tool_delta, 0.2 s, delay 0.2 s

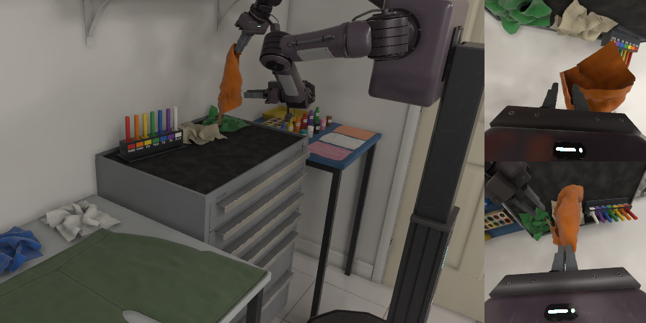R 5 231 1533, -41 87 28, -66 -7 -75, 2. L 51 400 1588, -95 14 29, -29 0 -96, 27. Base. Camera 1545, 3 39 92, 100 -7 0

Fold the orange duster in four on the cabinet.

R500500500500500500499 L500497508500500500500 B500500500
